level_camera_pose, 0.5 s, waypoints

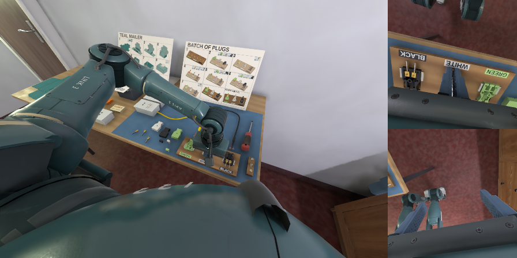R 439 284 62, 0 100 0, 92 0 -39, 110. L 55 457 250, -1 100 0, -92 -1 39, 4. Base. Head 23 49. Camera 485, 0 75 66, 100 0 0
R610571265500600500592500461110 L514614312499600500408499539004 B500500500 E500500

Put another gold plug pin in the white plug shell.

L511609314499600500408499539006
